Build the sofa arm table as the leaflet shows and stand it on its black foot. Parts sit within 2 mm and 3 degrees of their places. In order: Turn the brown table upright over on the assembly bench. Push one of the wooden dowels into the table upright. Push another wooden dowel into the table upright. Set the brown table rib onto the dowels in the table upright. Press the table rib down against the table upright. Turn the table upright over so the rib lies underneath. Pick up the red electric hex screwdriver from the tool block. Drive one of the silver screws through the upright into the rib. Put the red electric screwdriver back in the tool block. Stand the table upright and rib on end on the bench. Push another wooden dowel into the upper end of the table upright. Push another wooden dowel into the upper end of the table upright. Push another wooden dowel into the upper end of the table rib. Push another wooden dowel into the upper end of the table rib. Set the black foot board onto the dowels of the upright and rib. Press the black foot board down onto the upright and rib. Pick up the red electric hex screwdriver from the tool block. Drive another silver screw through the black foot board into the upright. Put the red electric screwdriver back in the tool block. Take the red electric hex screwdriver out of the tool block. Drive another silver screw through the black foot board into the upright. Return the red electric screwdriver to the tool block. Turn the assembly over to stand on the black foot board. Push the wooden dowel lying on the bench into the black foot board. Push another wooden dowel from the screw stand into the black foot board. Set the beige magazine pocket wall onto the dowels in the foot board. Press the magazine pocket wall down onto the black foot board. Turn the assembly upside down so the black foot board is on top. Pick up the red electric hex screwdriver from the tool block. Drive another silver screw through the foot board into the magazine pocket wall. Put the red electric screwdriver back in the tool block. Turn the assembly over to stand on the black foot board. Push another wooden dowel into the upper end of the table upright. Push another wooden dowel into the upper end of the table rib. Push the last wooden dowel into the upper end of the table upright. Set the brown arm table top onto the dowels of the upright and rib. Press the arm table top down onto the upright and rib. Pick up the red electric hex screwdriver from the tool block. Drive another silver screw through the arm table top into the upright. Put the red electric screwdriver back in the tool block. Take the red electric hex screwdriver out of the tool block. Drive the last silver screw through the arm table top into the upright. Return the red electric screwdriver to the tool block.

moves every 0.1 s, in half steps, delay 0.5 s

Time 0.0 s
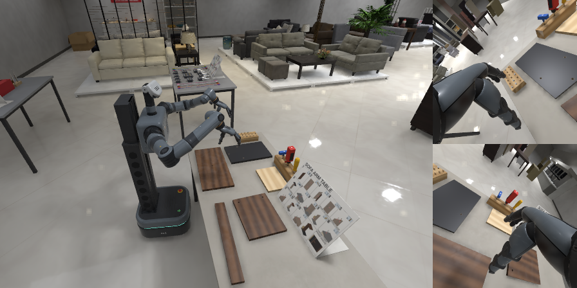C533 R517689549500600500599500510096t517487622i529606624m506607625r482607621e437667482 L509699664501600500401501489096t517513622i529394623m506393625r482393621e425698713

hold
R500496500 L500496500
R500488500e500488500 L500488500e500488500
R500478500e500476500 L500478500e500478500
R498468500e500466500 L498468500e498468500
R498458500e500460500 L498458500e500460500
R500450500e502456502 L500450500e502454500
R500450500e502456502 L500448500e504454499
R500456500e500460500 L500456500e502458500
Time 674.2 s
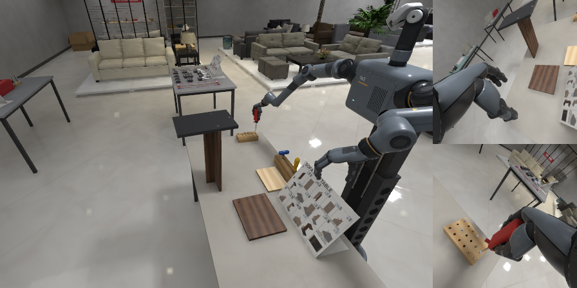C533 R582706677499600499449500586035t517520623i526571625m506571625r486563621e649599616 L599620395500600500591500458072t516498624i528409625m506409625r483409621e706550375

hold
R501502498
R501506498
R501510498
R502508501
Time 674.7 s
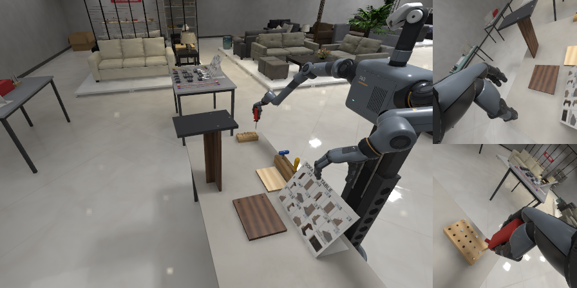C533 R581704677499600499449500586035t517520623i526571625m506571625r486563621e650596617 L599620395500600500591500458072t516498624i528409625m506409625r483409621e706550375

R502508501
R501510498
R501508498
R501508498
R500508500
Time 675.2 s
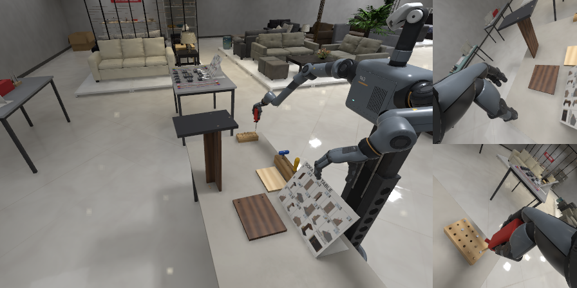C533 R581706677499600499448500586035t517520623i526571625m506571625r486563621e650599616 L599620395500600500591500458072t516498624i528409625m506409625r483409621e706550375

R500506500
R500504500
R501504498
hold
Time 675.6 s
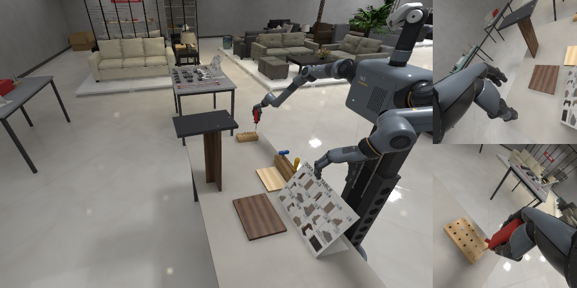C533 R582708677499600499449500586035t517520623i526571625m506571625r486563621e649601615 L599620395500600500591500458072t516498624i528409625m506409625r483409621e706550375

hold
hold
hold
R502498501
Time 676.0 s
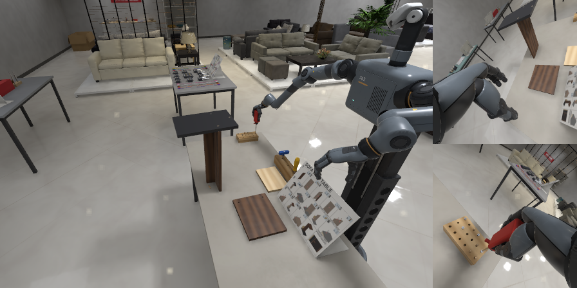C533 R582711677499600499449500586035t517520623i526571625m506571625r486563621e649604614 L599620395500600500591500458072t516498624i528409625m506409625r483409621e706550375

hold
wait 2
R500486500
R500478500
R502474501
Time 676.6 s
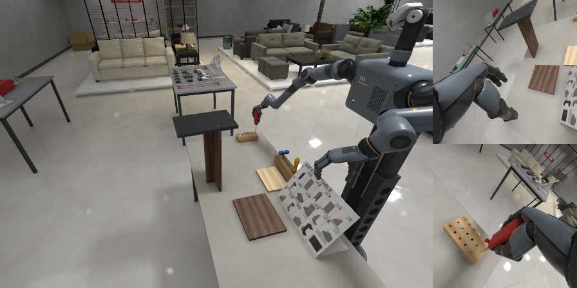C533 R582711677499600499449500586035t517520623i526571625m506571625r486563621e648604614 L599620395500600500591500458072t516498624i528409625m506409625r483409621e706550375

R502476497
R501476498
R501478498
R501486498
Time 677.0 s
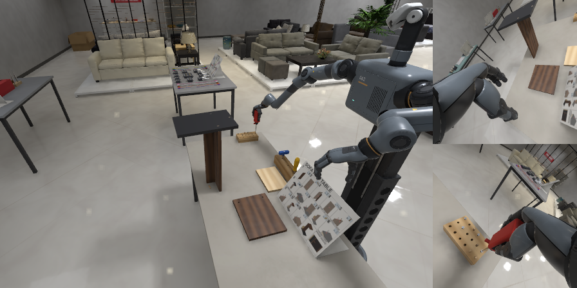C533 R582709677499600499449500586035t517520623i526571625m506571625r486563621e649602615 L599620395500600500591500458072t516498624i528409625m506409625r483409621e706550375

R500492500
hold
hold
R500502500
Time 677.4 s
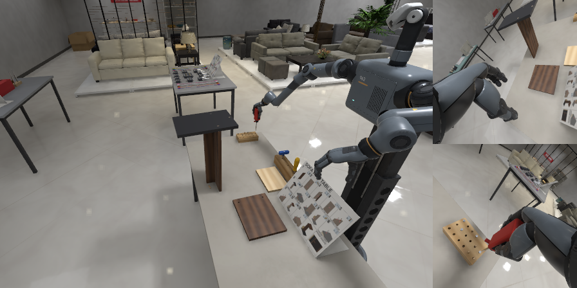C533 R582705677499600499449500586035t517520623i526571625m506571625r486563621e650598617 L599620395500600500591500458072t516498624i528409625m506409625r483409621e706550375

R499508497
R499510497
R499508497
R499508497
R501510498
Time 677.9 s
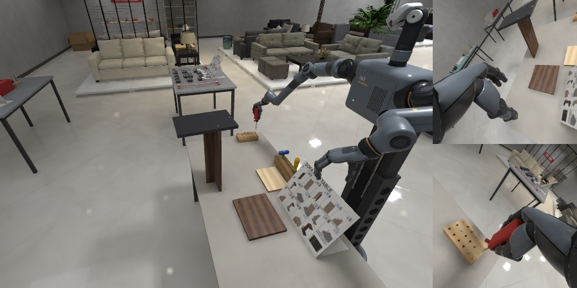C533 R582704677499600499449500586035t517520623i526571625m506571625r486563621e650597617 L599620395500600500591500458072t516498624i528409625m506409625r483409621e706550375

R500508500
R499508497
R499508497
R500506500
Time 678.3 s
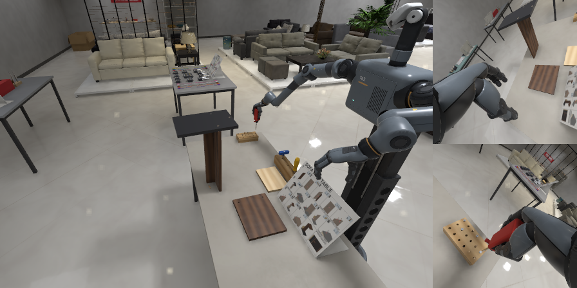C533 R581706677499600499449500586035t517520623i526571625m506571625r486563621e650599616 L599620395500600500591500458072t516498624i528409625m506409625r483409621e706550375

R500504500
R501504498
hold
hold
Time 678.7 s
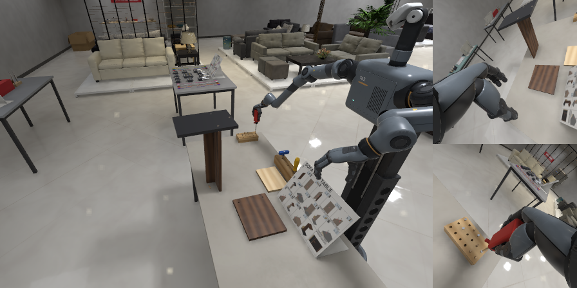C533 R581709676499600499449500586035t517520623i526571625m506571625r486563621e649603615 L599620395500600500591500458072t516498624i528409625m506409625r483409621e706550375

hold
R500488500
R500480500
R500476500
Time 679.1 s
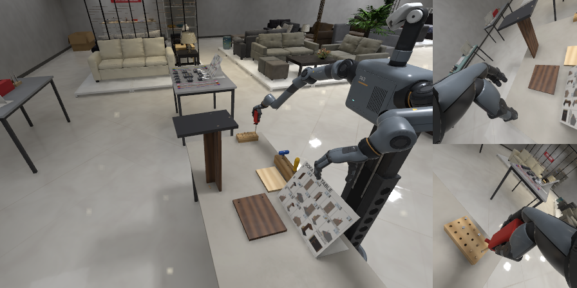C533 R581711676499600499448500586035t517520623i526571625m506571625r486563621e649604614 L599620395500600500591500458072t516498624i528409625m506409625r483409621e706550375

R501476498e501470510
R502474501
R500478500
R501486498
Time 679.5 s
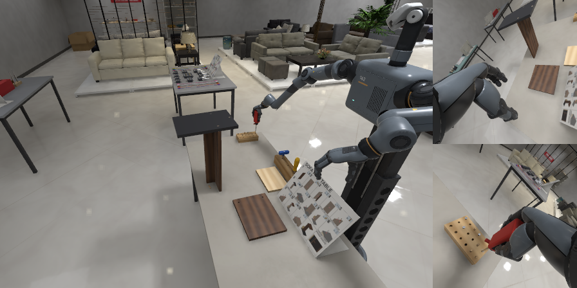C533 R581710676499600499449500586035t517520623i526571625m506571625r486563621e649602615 L599620395500600500591500458072t516498624i528409625m506409625r483409621e706550375

hold
hold
hold
hold
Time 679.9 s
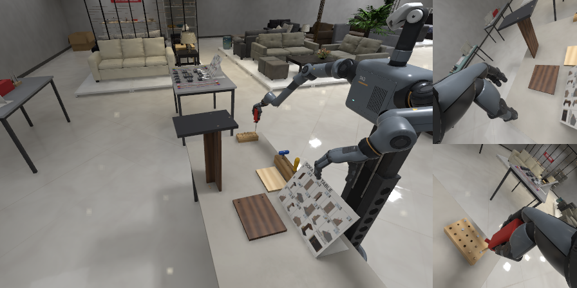C533 R581705676499600499449500586035t517520623i526571625m506571625r486563621e650597617 L599620395500600500591500458072t516498624i528409625m506409625r483409621e706550375

R503502499
R503508499
R502510501
R502508501
R502506501
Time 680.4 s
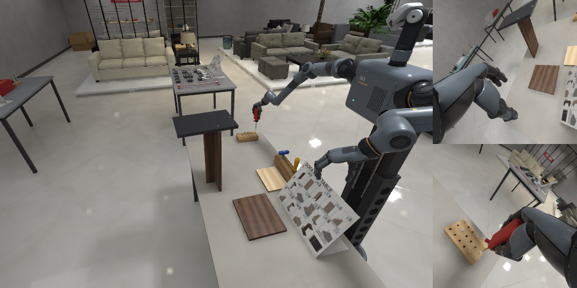C533 R581704676499600499449500586035t517520623i526571625m506571625r486563621e650596617 L599620395500600500591500458072t516498624i528409625m506409625r483409621e706550375

R502508501
R502508501
R500508500
R500508500
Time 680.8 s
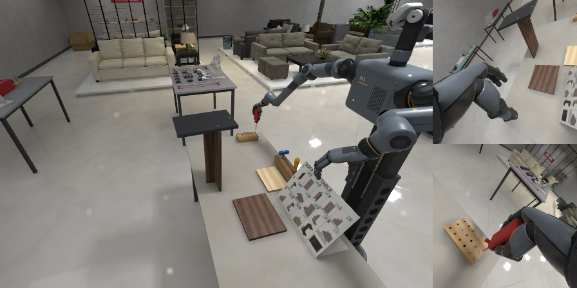C533 R582706677499600499449500586035t517520623i526571625m506571625r486563621e650598616 L599620395500600500591500458072t516498624i528409625m506409625r483409621e706550375

R500506500
R501504498
R501504498
hold
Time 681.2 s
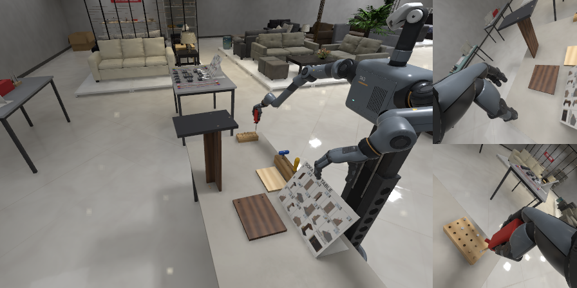C533 R582709677499600499449500586035t517520623i526571625m506571625r486563621e649602615 L599620395500600500591500458072t516498624i528409625m506409625r483409621e706550375

hold
hold
R500488500
R500480500
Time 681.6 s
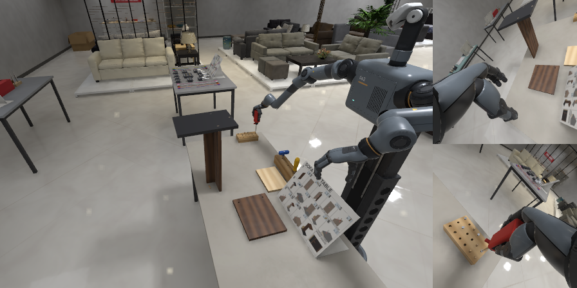C533 R582711677499600499449500586035t517520623i526571625m506571625r486563621e648604614 L599620395500600500591500458072t516498624i528409625m506409625r483409621e706550375

R502476501
R502476497
R501474498
R500478500
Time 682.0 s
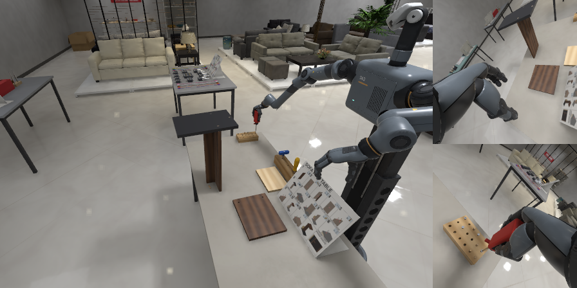C533 R582710677499600499449500586035t517519623i526571625m506571625r486563621e649603614 L599620395500600500591500458072t516498624i528409625m506409625r483409621e706550375

R501486498
hold
hold
hold
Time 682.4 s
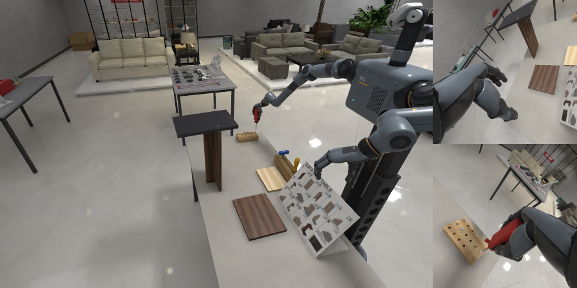C533 R582706677499600499449500586035t517519623i526571625m506571625r486563621e650599616 L599620395500600500591500458072t516498624i528409625m506409625r483409621e706550375

hold
R500502500
R498506499
R499510497
R500508500
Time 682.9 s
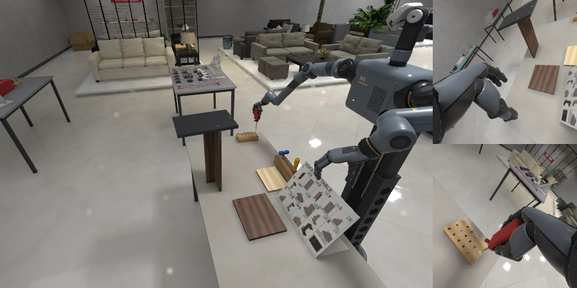C533 R582704677499600499449500586035t517520623i526571625m506571625r486563621e650596617 L599620395500600500591500458072t516498624i528409625m506409625r483409621e706550375

R500508500
R501508498
R501508498
R501508498
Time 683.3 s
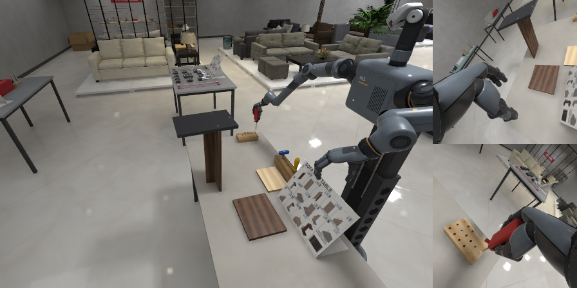C533 R582706677499600499448500586035t517520623i526571625m506571625r486563621e650598616 L599620395500600500591500458072t516498624i528409625m506409625r483409621e706550375

R498508499
R500506500
R500504500
R501504498
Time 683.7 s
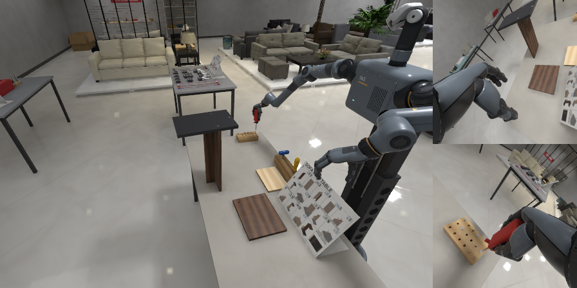C533 R582708677499600499449500586035t517520623i526571625m506571625r486563621e649600615 L599620395500600500591500458072t516498624i528409625m506409625r483409621e706550375

hold
R502498501
hold
hold
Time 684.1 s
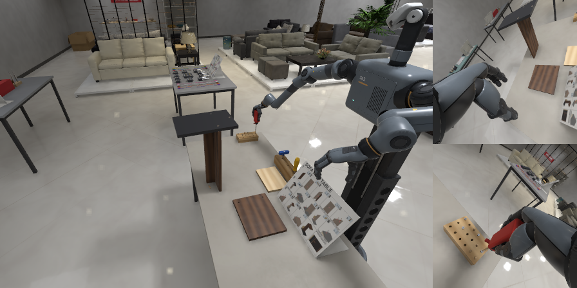C533 R582711677499600499448500586035t517520623i526571625m506571625r486563621e649604614 L599620395500600500591500458072t516498624i528409625m506409625r483409621e706550375

R501488498
R501480498
R500474500
R501476498t507547480m500478490
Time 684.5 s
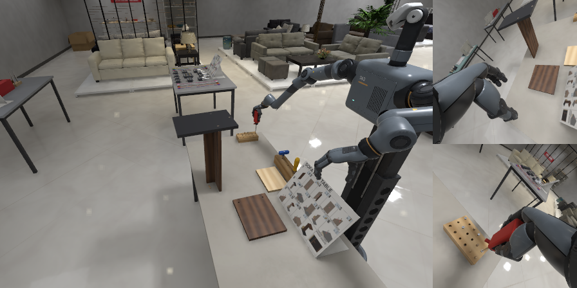C533 R582711677499600499449500586035t517520623i526571625m506571625r486563621e648604614 L599620395500600500591500458072t516498624i528409625m506409625r483409621e706550375

R500476500
R500478500
R501484498
hold
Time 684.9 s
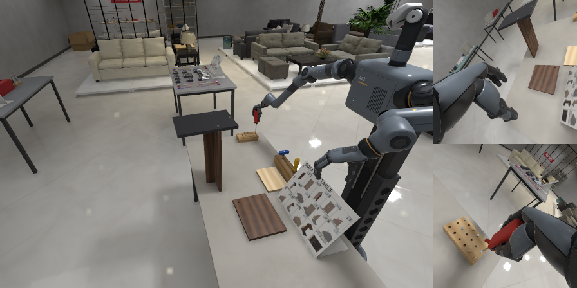C533 R582709677499600499449500586035t517520623i526571625m506571625r486563621e649602615 L599620395500600500591500458072t516498624i528409625m506409625r483409621e706550375

hold
hold
R500502500
R500508500
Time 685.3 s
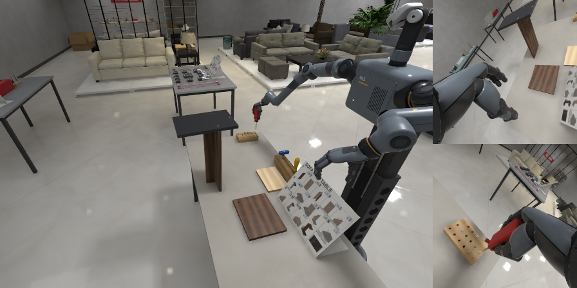C533 R582704677499600499449500586035t517519623i526571625m506571625r486563621e651597617 L599620395500600500591500458072t516498624i528409625m506409625r483409621e706550375

R499510497
R501508498
R501508498
R501510498
R500508500
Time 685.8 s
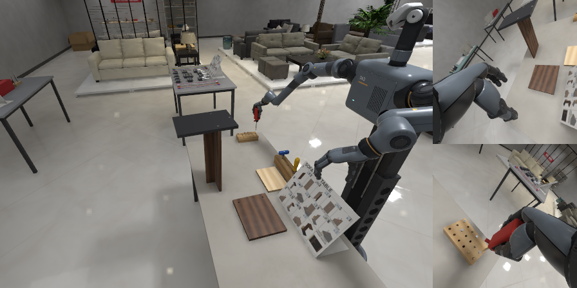C533 R582705677499600499449500586035t517519623i526571625m506571625r486563621e650598617 L599620395500600500591500458072t516498624i528409625m506409625r483409621e706550375

R500508500
R500506500
R500504500
R501506498
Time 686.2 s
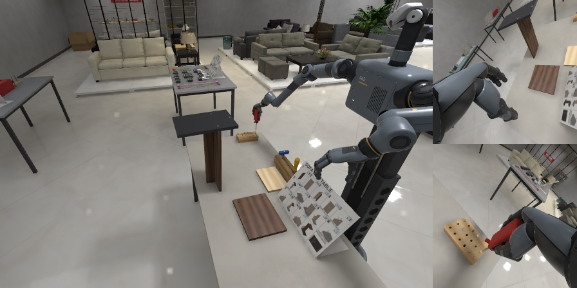C533 R582708676499600499448500586035t517519623i526571625m506571625r486563621e650601616 L599620395500600500591500458072t516498624i528409625m506409625r483409621e706550375

R501506498
hold
hold
hold
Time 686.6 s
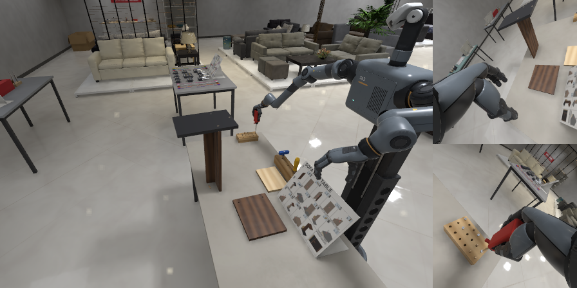C533 R582710677499600499449500586035t517519623i526571625m506571625r486563621e649603615 L599620395500600500591500458072t516498624i528409625m506409625r483409621e706550375

R500500500
R500502500
hold
hold
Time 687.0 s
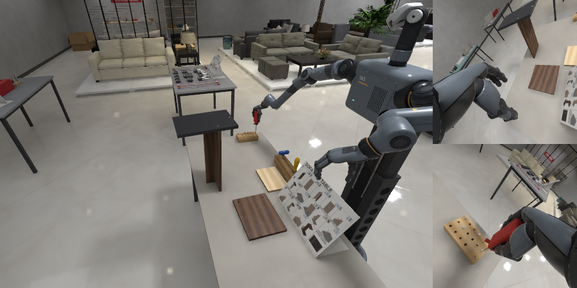C533 R581711676499600499448500586035t517519623i526571625m506571625r486563621e649604614 L599620395500600500591500458072t516498624i528409625m506409625r483409621e706550375

R500500500
hold
hold
R502492501
R502482501
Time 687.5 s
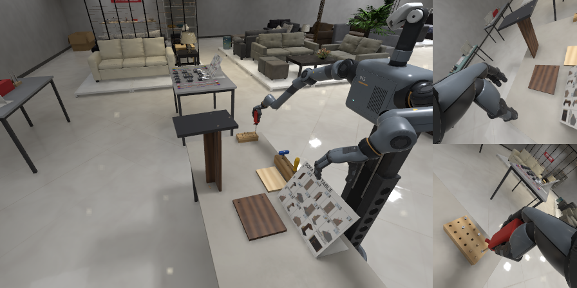C533 R581711677499600499449500586035t517519623i526571625m506571624r486563621e648605613 L599620395500600500591500458072t516498624i528409625m506409625r483409621e706550375

R500476500e501472513
R500474500e500470512
R501474498e504472512
R503476499e505474510
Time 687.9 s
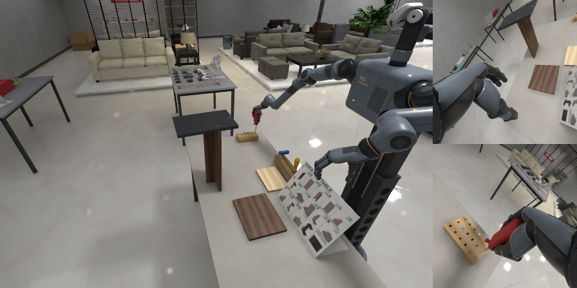C533 R581711677499600499448500586035t517519623i526571625m506571624r486563621e648605613 L599620395500600500591500458072t516498624i528409625m506409625r483409621e706550375

hold
R500494500
hold
R500496500
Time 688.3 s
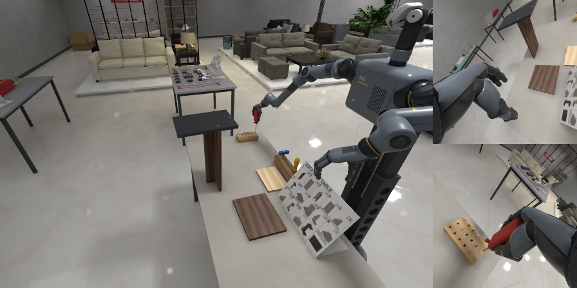C533 R581708677499600499449500586035t517519623i526571625m506571624r486563621e649600615 L599620395500600500591500458072t516498624i528409625m506409625r483409621e706550375

hold
R501504498
R501512498
R501516498
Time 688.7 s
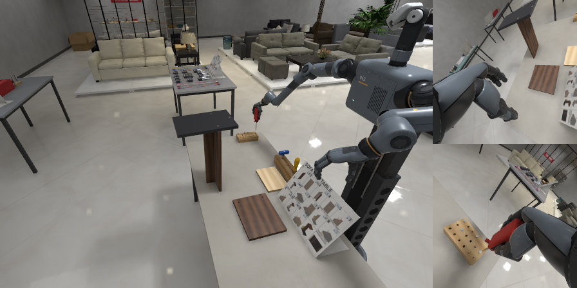C533 R582705677499600499449500586035t517519623i526571625m506571624r486563621e650597617 L599620395500600500591500458072t516498624i528409625m506409625r483409621e706550375

R500516500
R500514500
R498512499
R500508500
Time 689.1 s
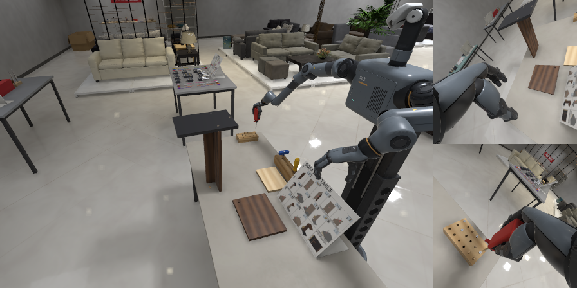C533 R582706677499600499449500586035t517519623i526571625m506571624r486563621e649599616 L599620395500600500591500458072t516498624i528409625m506409625r483409621e706550375

R501506498
R502504501
R500506500
hold
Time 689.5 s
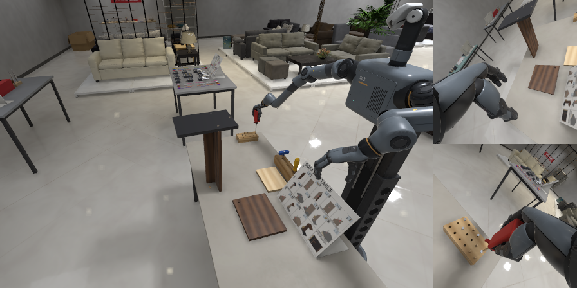C533 R581710677499600499448500586035t517519623i526571625m506571624r486563621e648603614 L599620395500600500591500458072t516498624i528409625m506409625r483409621e706550375

hold
Rt505547480
hold
hold
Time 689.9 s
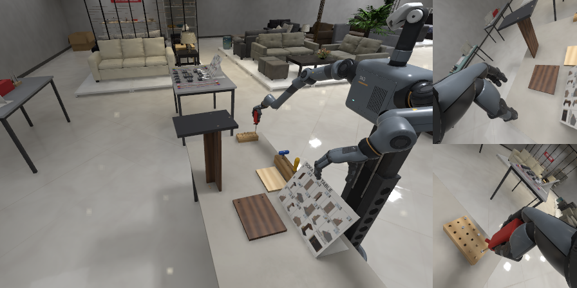C533 R581711677499600499449500586035t517519623i526571625m506571624r486563621e648605613 L599620395500600500591500458072t516498624i528409625m506409625r483409621e706550375

hold
hold
hold
hold
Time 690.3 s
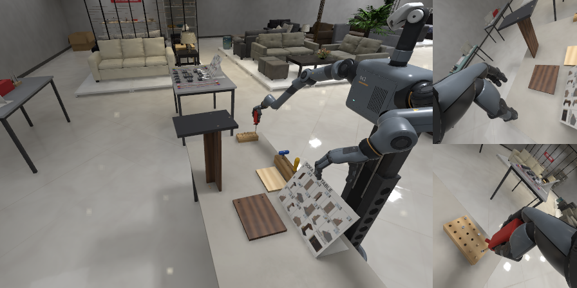C533 R581712677499600499449500586035t517519623i526570625m506571624r486563621e647606612 L599620395500600500591500458072t516498624i528409625m506409625r483409621e706550375

hold
hold
hold
hold
